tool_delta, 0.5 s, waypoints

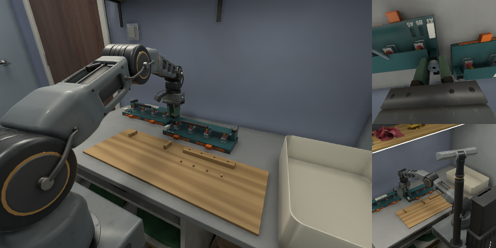R -57 290 776, 0 100 0, -88 0 48, 24. Base. Camera 377, 0 41 91, 100 -1 0

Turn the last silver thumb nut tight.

R500500499500500570494 B500500500
